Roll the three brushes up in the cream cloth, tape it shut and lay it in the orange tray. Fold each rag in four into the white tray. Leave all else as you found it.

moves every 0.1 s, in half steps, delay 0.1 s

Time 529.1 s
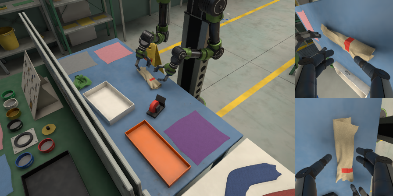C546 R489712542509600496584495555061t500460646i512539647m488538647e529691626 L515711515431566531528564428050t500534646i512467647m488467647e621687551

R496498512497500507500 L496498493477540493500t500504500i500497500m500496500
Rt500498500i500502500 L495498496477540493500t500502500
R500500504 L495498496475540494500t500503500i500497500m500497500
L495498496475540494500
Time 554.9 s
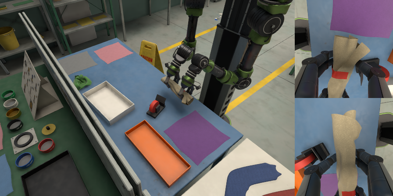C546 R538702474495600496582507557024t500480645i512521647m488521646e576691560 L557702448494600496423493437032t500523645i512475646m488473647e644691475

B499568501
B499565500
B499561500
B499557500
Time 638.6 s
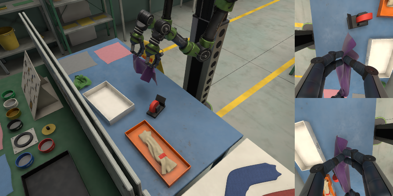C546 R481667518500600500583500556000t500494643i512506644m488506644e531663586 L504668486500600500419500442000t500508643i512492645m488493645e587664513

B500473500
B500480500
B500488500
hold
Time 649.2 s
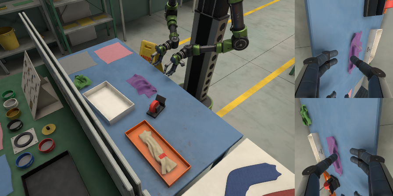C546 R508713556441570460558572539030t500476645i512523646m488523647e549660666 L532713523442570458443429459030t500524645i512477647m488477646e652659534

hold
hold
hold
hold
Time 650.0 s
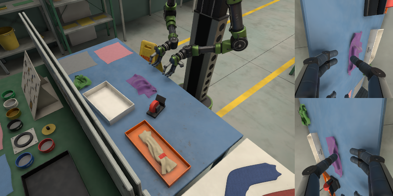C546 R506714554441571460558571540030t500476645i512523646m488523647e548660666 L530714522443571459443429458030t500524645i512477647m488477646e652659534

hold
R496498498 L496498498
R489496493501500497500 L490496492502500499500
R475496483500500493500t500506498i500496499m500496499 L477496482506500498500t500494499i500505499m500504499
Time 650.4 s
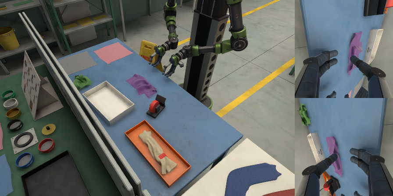C546 R506714554441570460558571540030t500476645i512523646m488523647e548660665 L530714522443571459443429458030t500524645i512477647m488477646e651659534

R462492474501500490500t500503500i500497500m500497500 L464492473510500496500t500497500i500503500m500503500
R453490466500498488500t500504499m500497499 L451490464511500495500t500496499i500504499m500503499
R444488460500498486500t500508497i500493498m500493498 L446488459513498494500t500491497i500508498m500507498
R440486457500498486500t500501500i500499500m500499500 L442486456513498494500t500499500i500501500m500501500
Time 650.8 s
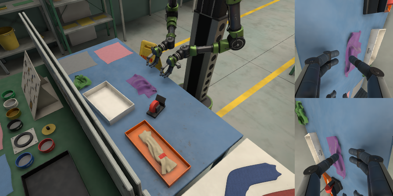C546 R500713550445574460562568540024t500479645i512520646m488520646e552661662 L525713518444574462442432455024t500521645i512480646m488480646e649660539

R437486457499498484500t500505499i500496499m500496499 L441486455516498495500t500495498i500504499m500504499
R437486457499498484500t500498502i500500501m500500501 L441486455516500495500t500502502i500500501m500500501
R437488457499498484500t500500501 L441488455516500495500t500499500i500501500
R440488457500498486500t500506498i500494499m500494499 L439490456513500494500t500494498i500505498m500505499
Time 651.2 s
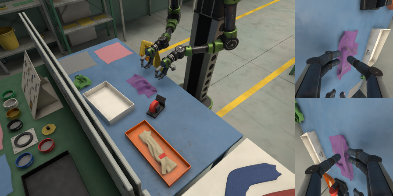C546 R489711542454579460568561541016t500483644i512517646m488517646e556664653 L514711509447579469440440448016t500517644i512484646m488483645e639663545

R440490457500498486500t500503501i500497501m500497501 L439490456513500494500t500497501i500503501m500503501
R441494459501498483500i500497501m500497501 L438494459515500493500m500503501
R440500462501498483500t500500502i500497501m500498501 L439500460517500494500t500500502i500501501m500502501
R442506464502498480500t500501500i500498500 L437506464517500494500m500501500
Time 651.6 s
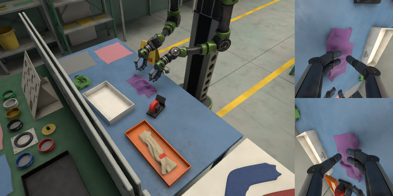C546 R478710535462583460573553543011t500486645i512514647m488514647e554666642 L503710502451584476437447443010t500514645i512487646m488486646e627666545

R444512467502498480500t500508497i500493498m500493498 L438510466517502494500t500493497i500506498m500506498
R446516468502498480500t500503499i500498499m500498499 L438514469519502493500t500499500i500501500m500501500
R447520469500496481500t500507497i500494498m500494498 L439520470519502493500t500494498i500504499m500505499
R450522470500496481500t500501502i500497501m500497501 L441524471517502494500t500501502i500500501m500501501
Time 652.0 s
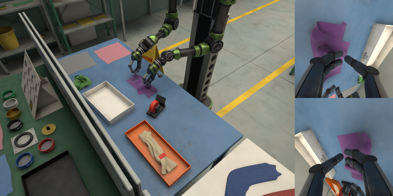C546 R469713528473588460578544544001t500491644i512509646m488509645e548667630 L492712496454588486435456438004t500510644i512490646m488489646e613666542

R452526473501496483500m500498501 L445528473517502494500t500498501i500503501m500503501
R460528478500498486500t500500502i500498501m500498501 L453530478513500494500t500499502m500503501
R468530483500498488500t500503501i500497501m500497501 L460528482511500495500t500496500i500504500m500504500
R479524490500500493500t500505498i500496499m500496499 L474524488508500497500t500499500i500501500m500501500
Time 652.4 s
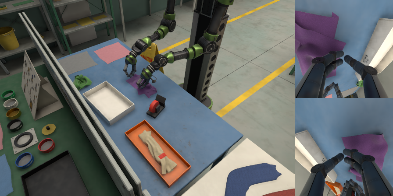C546 R461718524483590460581536546000t500492645i512506646m488507646e541666621 L483718491457590494433464435000t500509645i512492647m488492647e600665537

R487516494501500494500t500512494i500491496m500491496 L483516492t500493497i500506498m500506498
R494508499t500519489i500484492m500485492 Lt500487493i500510495m500511495
Rt500516491i500486493m500487493 Lt500481489i500516492m500516492
R500498500t500508496i500492497m500492497 L501498502500500500500t500486492i500512494m500512494
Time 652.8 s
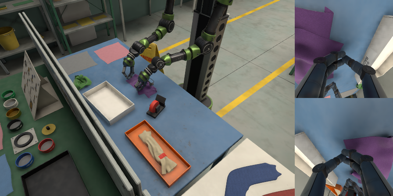C546 R459721522486591461582533546000t500498643i512502645m488503645e537665618 L479721490458591497433467434000t500503643i512496645m488497645e595664535

Rt500501500i500498499m500498500 Lt500493497i500506498m500506497
Rt500498501i500501500m500501501 Lt500500501i500501500m500501500
Lt500503502i500498501m500498501
Lt500502501
Lt500501500
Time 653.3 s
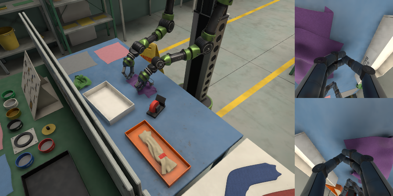C546 R458721522486591461582533546000t500495644i512504646m488504646e537665617 L479721490458591497433467434000t500504644i512496646m488496646e595664535

R503498501i500499500 L503498501
L504498500i500501500m500501500
hold
Lt500499500
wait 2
R501506502t500501500 L502506503
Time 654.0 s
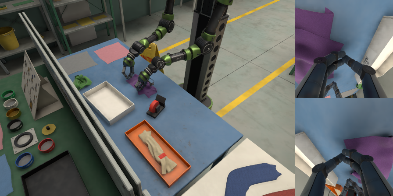C546 R459721522486591461582533546000t500495644i512504646m488504646e537665618 L480721490458591497433467434000t500504644i512495646m488496646e595664535

R502512503i500498499m500498499 L503514505m500501499
R502518503 L503520505
R503520505 L503522505
R502520503 L502520503
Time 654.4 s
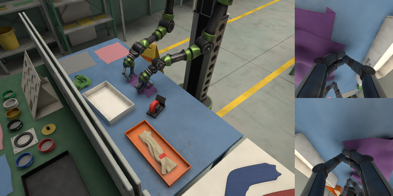C546 R459722523486591461582533546000t500495644i512504646m488504646e537665618 L480723490458591497433467434000t500504644i512495646m488496646e595664535

R502518503 L502518503
R501512502 L501512502
hold
Lt500493496i500507497m500507497
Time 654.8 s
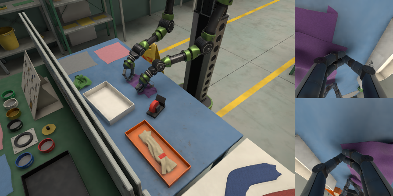C546 R459726523486591461582533546000t500495644i512504646m488504646e537665617 L480726491458591497433467434000t500504644i512495646m488496646e595664535

Lt500485492i500512494m500512494
Lt500483490i500514493m500515493
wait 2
R503500501 L501500502t500486492
R502502499
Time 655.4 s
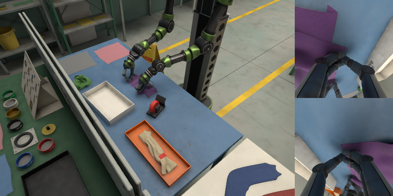C546 R459726523486591461582533546000t500495644i512504646m488504646e537665617 L480726491458591497433467434000t500501642i512498645m488498645e594664535

R502504499 L501502502
hold
R500502500
R500502500 L503500498
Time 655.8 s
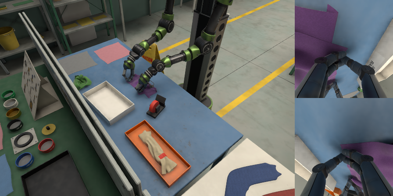C546 R459727523486591461582533546000t500495644i512504646m488504646e537665617 L480727491458591497433467434000t500501642i512498645m488498645e594664535

R498502501 L508500495
R498502504 L514502491
R497502507t500504498i500496498m500496498 L519502488
R498502511t500512494i500490495m500491495 L522502486
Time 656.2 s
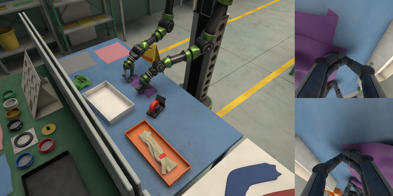C546 R458727523486591461582533546000t500495644i512503646m488504646e536665617 L481727490458591497433467434000t500501642i512498645m488498645e595664535

R499504513t500518489i500485492m500485492 L524502485
R499504513t500517490i500486493m500486493 L524502485
R501504513 L525502487
R504502514 L529504489t500488494i500511495m500511495
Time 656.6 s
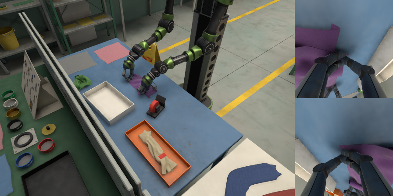C546 R458728524486591461582533546000t500498643i512501645m488502645e537665617 L485728487458591497433467434000t500501642i512498645m488498645e597665535

R510504515 L530504495t500494497i500505497m500505497
R516506518 L533504503t500501500i500500499m500500499
R523508521 L534508512t500503501i500497501m500498501
R531510523 L536510520t500502501i500498501
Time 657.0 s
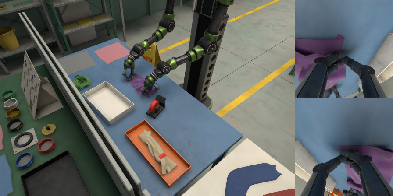C546 R459728527486591461582533546000t500498643i512500644m488502645e538665619 L490728486458591497433466434000t500503643i512498644m488497645e601665536

R538512526 L538512526t500494497i500503499m500505498
R543514530 L541514531t500486492i500508496m500512494
R546516532 L543516534t500482490i500510495m500514492
R546518532 L544518536m500513493
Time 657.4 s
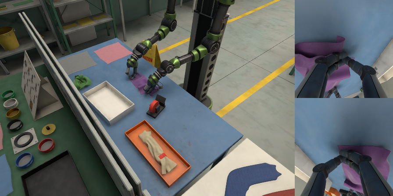C546 R465729531485591460582534546000t500498643i512497642m488501645e542666624 L495729490457590497433466434000t500503643i512501643m488498645e607666539

R548518531 L544518536i500508497m500512494
R545520530 L543520534
R540522526 L538522530
R530522521 L531522523
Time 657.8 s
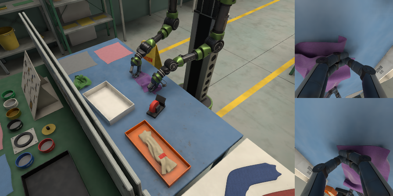C546 R472729536485590460582534546000t500498642i512496642m488501645e548666630 L502729495457590496433465435000t500503643i512503642m488499645e614666542

R521522515i500493497 L521522515
R511522510
hold
hold
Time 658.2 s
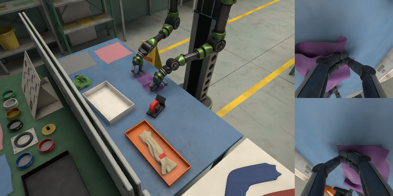C546 R474729537484590460582535546000t500498642i512496642m488501645e550666633 L504729497456590496433465435000t500503643i512503642m488500645e617666544

R506518506 L509512506
R506512506 L509502506
R506508506 L503490505
R505506504 L496476505
R505504504 L483466506
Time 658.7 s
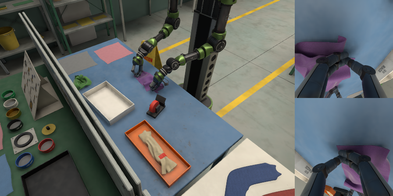C546 R474729538485590460582534546000t500498642i512496642m488501645e550667633 L505729498458591497433466434000t500502642i512502643m488499645e618667544

L471462511t500485492i500510495
R504504502 L462474515
L461488517
L469502515
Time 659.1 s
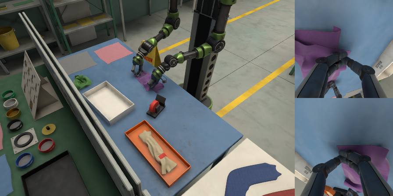C546 R475729538485591461582533546000t500498642i512496643m488501645e551667633 L501723499458591497433467434000t500501643i512500644m488499645e616667543

L476508511
Lt500487493i500508495m500510494
Lt500494497i500503499m500505498
Lt500501500i500498501m500499500
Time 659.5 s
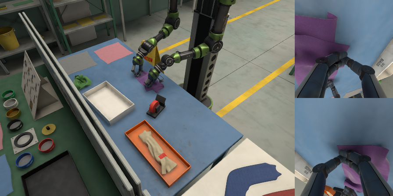C546 R474729538485591461582533546000t500498642i512496643m488501645e551666633 L496724501458591497433467434000t500501643i512500644m488499645e612666542

L500500500t500503501i500496502m500498501
hold
Lt500502500i500497501m500499500
L500504500i500497501
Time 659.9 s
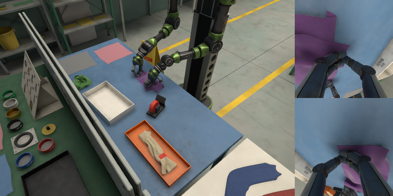C546 R474729538485591461582533546000t500498642i512496643m488501645e551666633 L496724501458591497433467434000t500504643i512498645m488497646e612666542

L500510500
L500514500
L500516500i500497501
L499516498
